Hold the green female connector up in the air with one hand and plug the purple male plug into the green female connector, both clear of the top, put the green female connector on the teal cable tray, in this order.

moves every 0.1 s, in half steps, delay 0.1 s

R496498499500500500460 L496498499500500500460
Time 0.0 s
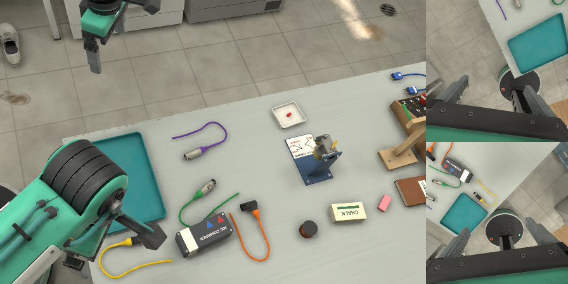C560 R481671299500600500470500404110e418628231 L470683404500600499472499404110e422643483

R503502505501496498460 L504500495500498500460
R511506514504492495460 L515504490499492502460
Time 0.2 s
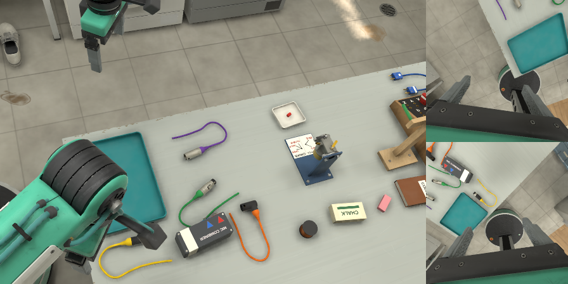C560 R481671299500600500471500404087e418628231 L470684404500600499472499404091e422643483

R523518528507482492464 L536512483499484502460
R538530542510472488500 L553520476499478504500
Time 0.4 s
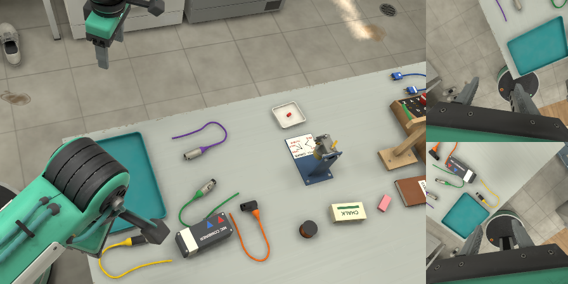C560 R483672301502600502475502403047e419629232 L472684403499600499476499403060e423642482

R550542556511466484500 L567530470498472506500
R558550567514460481500e531544538 L579542465498466506500e558474450
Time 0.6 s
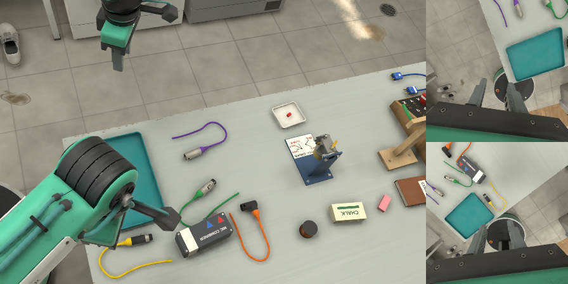C560 R487676306506600506486507401040e421632234 L479687400497600498485498401041e427640479

R560558572512458479500e531548538 L583552464498464506500e561478443
R559564569511460476500e531554538 L581558465498466506500e561488441
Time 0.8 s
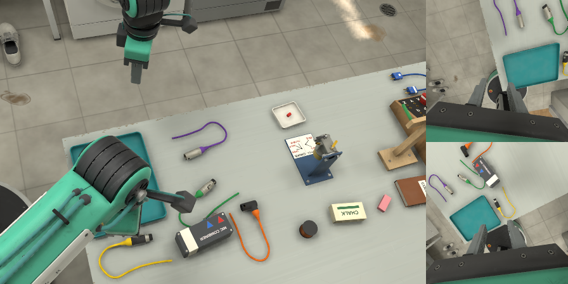C560 R494682314512599512502512401040e425636238 L488692397495600497498497400041e433637473

R556570566511460476500e527560537 L577564464498466506500e564500439
R552570563509462476500e524560538 L572570467498468506500e562508437
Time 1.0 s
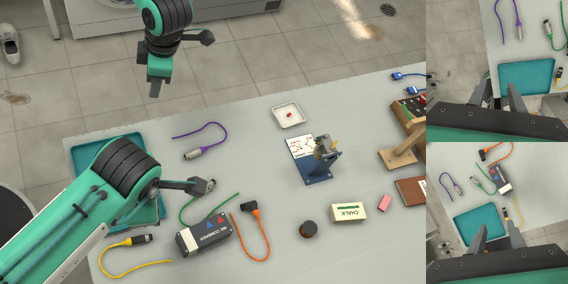C560 R501689321518597518518515403040e428642243 L497699393492600496511497401041e440636467

R551574561507464475500e523562542 L570576468498470506500
R551578561507466475500e517564540 L567578470498470506500
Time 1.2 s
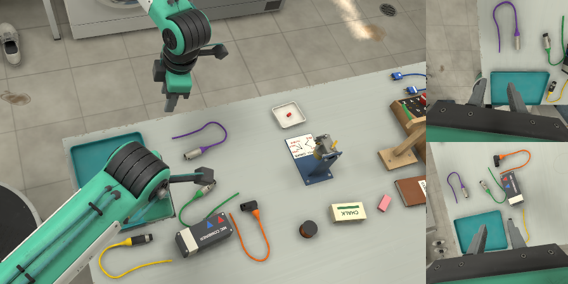C560 R507697328523594524533515407040e430648246 L505707390490599495522497403041e446636460

R548580556505470474500 L563580470501472504500
R545582553503472474500 L560582472501474504500
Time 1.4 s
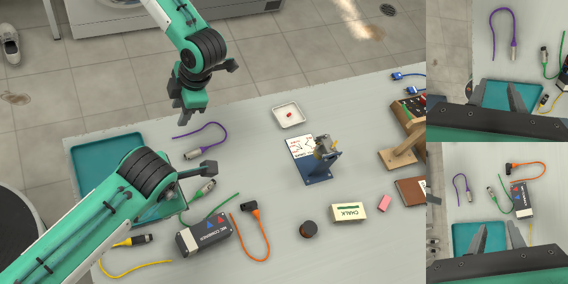C560 R513706335528592529545514412040e433654251 L513715387488599493533498406041e452638454

R544582550503472474500 L553576476499476504500
R542584550503472476500 L544566479499480504500
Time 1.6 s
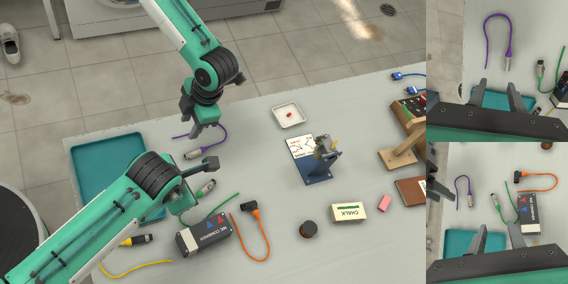C560 R518715340533589533555510417040e434661255 L520724384486599493542499409041e458643447

R537576546502476478500 L532550484501486502500e529532452
R531564538501482482500 L517532490502492501500e518518466
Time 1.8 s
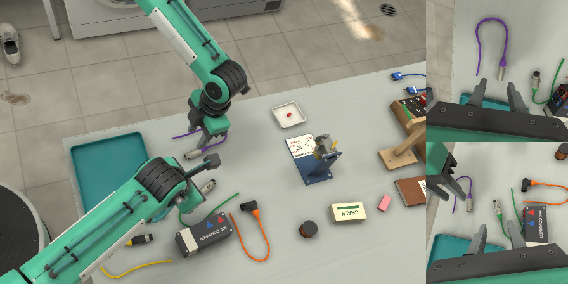C560 R523725346536586537564506424040e435669261 L524731382485598492548500412041e461647441

R520546525502488486500 L508514494501496498500
R511528514501492490500
